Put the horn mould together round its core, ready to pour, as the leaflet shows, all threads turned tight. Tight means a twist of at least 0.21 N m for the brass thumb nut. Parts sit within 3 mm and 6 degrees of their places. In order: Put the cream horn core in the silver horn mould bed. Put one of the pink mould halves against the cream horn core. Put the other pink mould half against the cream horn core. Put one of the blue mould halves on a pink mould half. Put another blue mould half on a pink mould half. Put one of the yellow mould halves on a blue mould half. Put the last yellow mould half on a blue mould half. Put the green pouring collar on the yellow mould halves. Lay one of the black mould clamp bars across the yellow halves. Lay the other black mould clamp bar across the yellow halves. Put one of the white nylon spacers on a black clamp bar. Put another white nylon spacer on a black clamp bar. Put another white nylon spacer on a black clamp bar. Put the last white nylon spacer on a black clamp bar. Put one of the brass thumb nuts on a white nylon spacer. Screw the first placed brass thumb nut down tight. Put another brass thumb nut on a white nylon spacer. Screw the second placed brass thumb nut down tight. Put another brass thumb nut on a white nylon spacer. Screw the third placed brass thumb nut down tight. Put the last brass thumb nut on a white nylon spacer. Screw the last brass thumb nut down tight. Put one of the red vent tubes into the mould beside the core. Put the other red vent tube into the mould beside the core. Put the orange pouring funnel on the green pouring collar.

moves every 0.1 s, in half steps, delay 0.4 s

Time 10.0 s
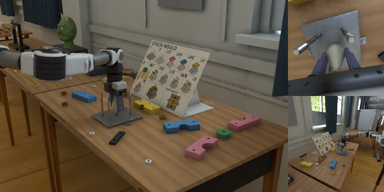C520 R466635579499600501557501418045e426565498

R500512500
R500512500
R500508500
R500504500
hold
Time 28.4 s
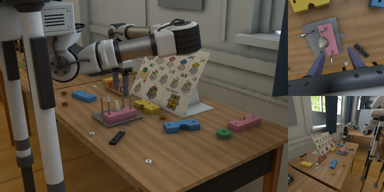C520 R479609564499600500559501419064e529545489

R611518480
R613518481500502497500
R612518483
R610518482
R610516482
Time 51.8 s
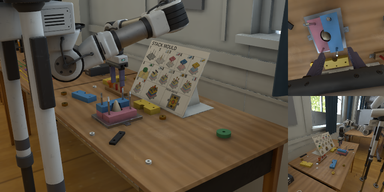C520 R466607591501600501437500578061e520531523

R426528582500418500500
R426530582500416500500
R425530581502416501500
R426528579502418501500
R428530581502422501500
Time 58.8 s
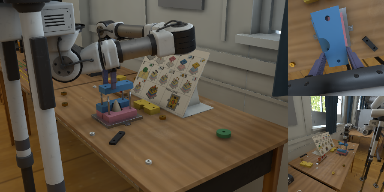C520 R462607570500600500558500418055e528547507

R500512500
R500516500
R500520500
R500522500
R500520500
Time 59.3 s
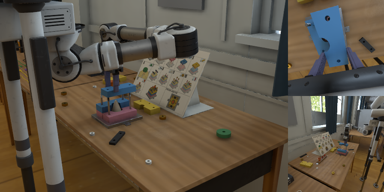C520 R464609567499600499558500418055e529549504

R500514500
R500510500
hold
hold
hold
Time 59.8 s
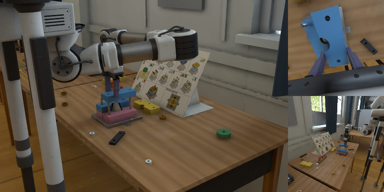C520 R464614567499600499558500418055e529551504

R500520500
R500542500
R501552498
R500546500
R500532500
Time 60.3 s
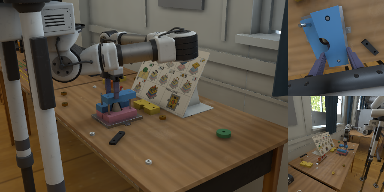C520 R464615567499600499558500418055e529552504

R500516500
hold
hold
hold
R500500500500500500510
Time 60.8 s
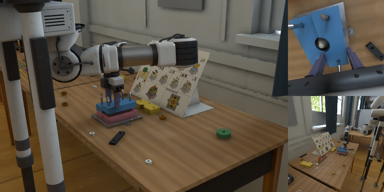C520 R464627567499600499558500418055e529557505

R500500500500500500506
hold
hold
R500494500
R500484500e501502498
R500460500
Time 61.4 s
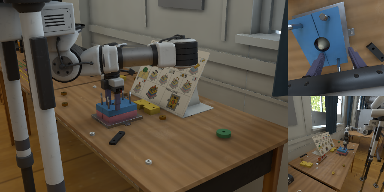C520 R464627567499600499558500418065e529557505

R500432500
R500410500500502500500
R502400501500506500500
R521410511500520500517
R551432529500538500500
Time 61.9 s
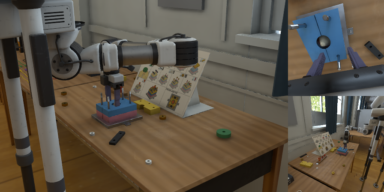C520 R464619567499600499558500418061e529554504

R573462543499556502500
R584490552499568502500
R579516558498574499500
R567536564500578497500
R551552568501582498500
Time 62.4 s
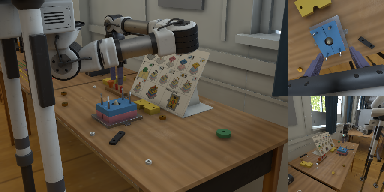C520 R473599573498600500535500406078e529544501

R539562571501582498500
R529570570501580498500
R522576570501576498500
R518576562501564498500
R514570551501550498500
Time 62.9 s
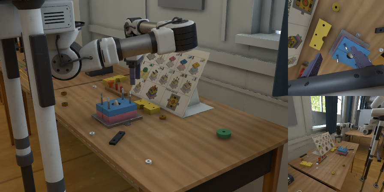C520 R489609590499600499464499407078e528545508

R508558536501534498500
R504542521501522498500
R501526508501512498500
hold
R499502502
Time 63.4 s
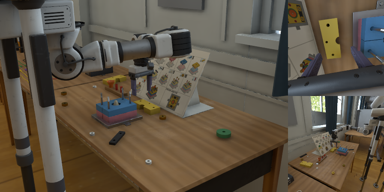C520 R494627604500600500422499438078e525554521

hold
hold
hold
R502514501e500516500
R502530504
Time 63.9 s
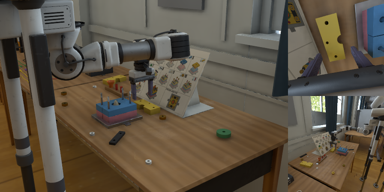C520 R494630606500600500418500442078e525555522

R504538505
R504536505
R502534501
R500528500
R500518500
R500512500
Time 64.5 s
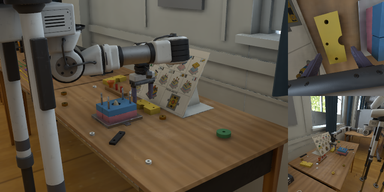C520 R495636607500600500419500442078e525560523

hold
hold
R500500500500500500460
R500500500500500500460
R500500500500500500460
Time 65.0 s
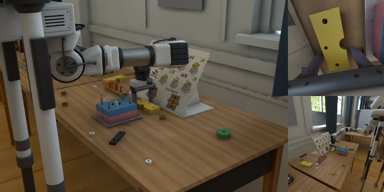C520 R495642607500600500419500442078e525562523

hold
R501500498500500500460
R501500498500500500460
R500500500500500500490
R500500500500500500490
R500500500500500500490
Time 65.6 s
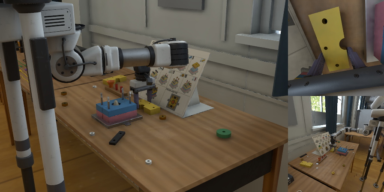C520 R495642607500600500419500442055e525562523

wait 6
R500490500
R498476499500498500500
R494446495500486500500
R488420493500472500500
R483402489500456500500
R480400487498444499500
R473402486498436499500
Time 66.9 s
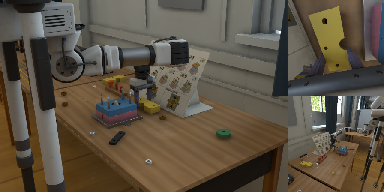C520 R494637606500600500421500439054e525560522

R461408488499430502500
R440426489499426502500
R421450487498424499500
R413476476498424499500
R412492460500426500500
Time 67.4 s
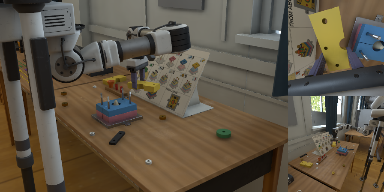C520 R488611603500600500462500408054e525547520

R424500439500430500500
R436500426500438500500
R451504427497450500500e510514480
R459510438497462500500e508516486
R475518458499476502500
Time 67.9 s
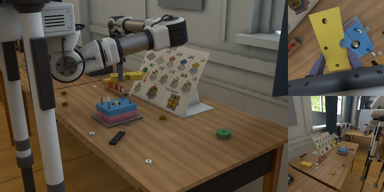C520 R467605594500600500529500404054e523544523

R486518476500486500500
R495512491
hold
R500500500
hold
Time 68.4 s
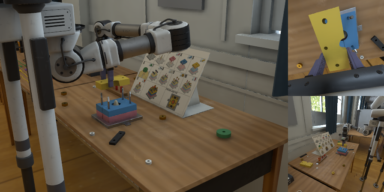C520 R458608580500600500558500418054e525547519

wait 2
R500506500
R500514500500502503500
R500518500
R500516500
R500516500
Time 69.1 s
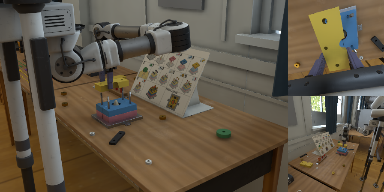C520 R457609579500600500558500418054e525548519

R500518500
R500522500
R500520500
R500516500
R500510500
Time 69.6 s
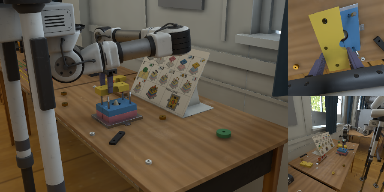C520 R457614579498600500557501418054e526551519

hold
R500500500
hold
hold
R500522500
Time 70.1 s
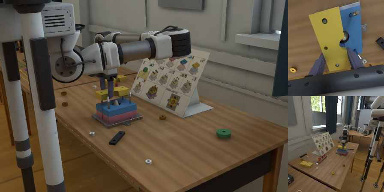C520 R457618579498600500557501418054e526552519

R500544500
R500540500
R499518502
R499504502
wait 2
R500502500500500500510
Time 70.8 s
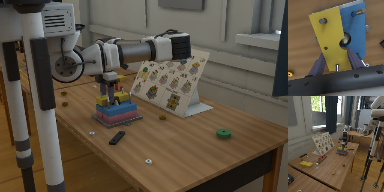C520 R457625579498600500557501418054e526556520

R500502500500500500506
hold
hold
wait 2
R500494500
R500482500
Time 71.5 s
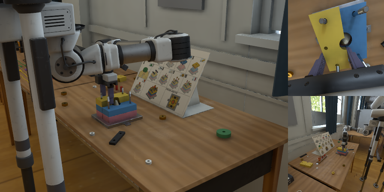C520 R457625579499600500557501418060e526556520

R500460500
R500432500
R503414502
R510408510
R528426529500498500517
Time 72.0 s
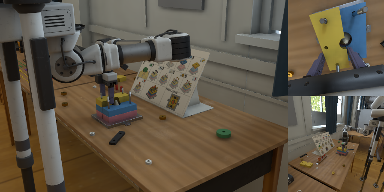C520 R457623579499600500557501418060e526554520

R551460552500494500500
R567490567500492500500
R572504573500492500500
R572510573500492500500
R571516572500492497500
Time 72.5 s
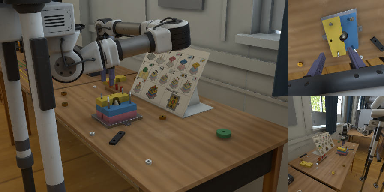C520 R461603584499600500558501419060e525545519

R571518572500490497500
R571520572501490498500
R572520573501492498500
R572522573501492498500
R566522569501492498500
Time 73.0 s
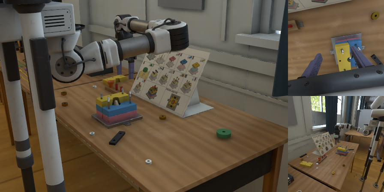C520 R480604603499600499564500423077e523548525

R558520560502494497500
R544518544502496497500
R530518530
R517514518
hold
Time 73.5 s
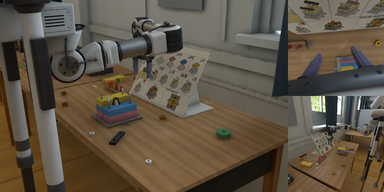C520 R496609620499600499570500428077e520551533

R502500501
hold
hold
B500501500
B500504500
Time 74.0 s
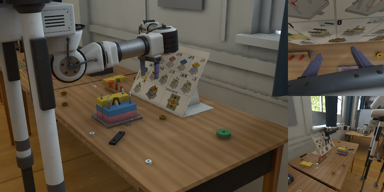C520 R503613628500600500571500430077e517553538

B500509500
B500513500
B500518501
B500522501
B500526501
B500529500
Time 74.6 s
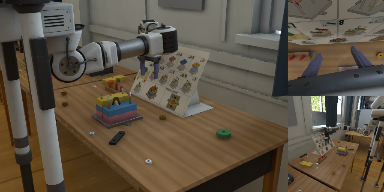C520 R502613629500600500571500429077e515553540

B500532500
B500535501
B500538501
B501541501
B501543501
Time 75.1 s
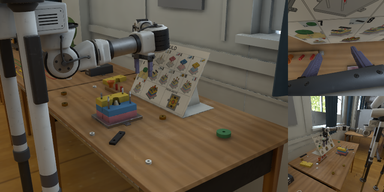C520 R494613640500600500571500430077e507553552

B500544501
B500544501
B500544501
B500545501
B500545501
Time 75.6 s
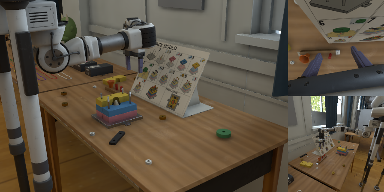C520 R481613658500600500571500430077e495553571

B501543501
B501541501
B500540501
B500538501
B500535501
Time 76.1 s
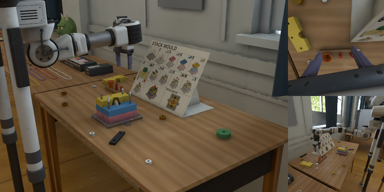C520 R468613676500600500572500430077e483553587

B500532501
B500529501
B500525500
B500521500
B500517500
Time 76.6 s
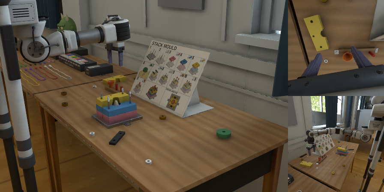C520 R455613695500600500572500430077e469553607

B500512501
B500508500
hold
hold
hold
